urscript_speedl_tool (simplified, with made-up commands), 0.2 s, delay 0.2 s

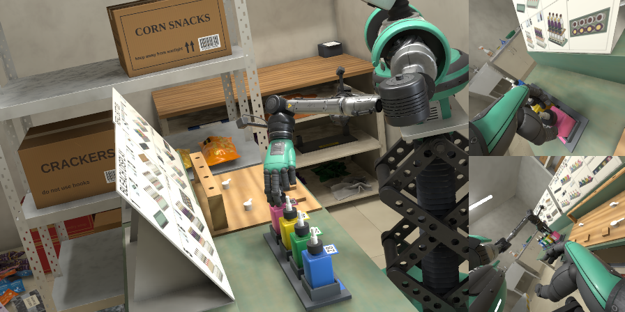R 286 524 1657, 45 1 -89, -89 1 -45, 51, tips 15 14 124, 24 80 126, 6 80 125, -10 40 66, -21 39 60. L 8 578 1246, -1 100 0, 26 0 97, 45, tips 15 -17 124, 24 -77 126, 6 -78 126, -10 -40 66, -21 -39 59. Base. Camera 707, -6 34 94, 99 17 0

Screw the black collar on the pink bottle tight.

right: speedl(in_tool([0.000, 0.000, 0.000, 0.00, 0.00, 0.00]), a=5)
right: rq_move(120)
right: set_thumb([0.000, 0.000, 0.000])
right: set_index([0.000, 0.000, 0.000])
right: set_middle([0.000, 0.000, 0.000])
right: set_ring([0.000, 0.000, 0.000])
right: set_little([0.000, 0.000, 0.000])
left: speedl(in_tool([0.000, 0.000, 0.000, 0.00, 0.00, 0.00]), a=5)
left: rq_move(135)
left: set_thumb([0.000, 0.000, 0.000])
left: set_index([0.000, 0.000, 0.000])
left: set_middle([0.000, 0.000, 0.000])
left: set_ring([0.000, 0.000, 0.000])
left: set_little([0.000, 0.000, 0.000])
set_base([0.000, 0.000, 0.00])
